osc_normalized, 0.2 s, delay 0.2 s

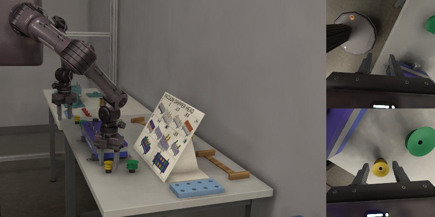R 357 -287 33, 0 0 -100, 71 -70 0, 55. L 252 204 104, 0 0 -100, 95 32 0, 40. Base. Camera -5 -1803 640, 35 91 -23, 94 -35 4

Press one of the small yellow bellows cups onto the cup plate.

[0.001, 0.002, 0.002, 0.000, 0.000, 0.000, 0.55, 0.000, 0.000, 0.000, 0.000, 0.000, 0.000, 0.28, 0.000, 0.000, 0.000]
